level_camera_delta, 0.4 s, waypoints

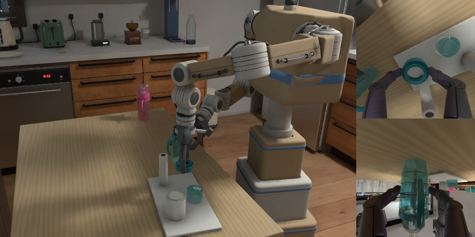R 17 593 1169, -55 47 -69, 78 0 -62, 55, tips 0 -38 146, 0 33 146. L 26 576 1001, 0 100 0, -16 0 -99, 50, tips 0 33 146, 0 -34 146. Base. Camera 659, 0 38 92, 100 -1 0

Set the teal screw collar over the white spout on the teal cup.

R500501500500500500485t500522495i500470491 L498408531501425499485t500484497i500524494 B500500500
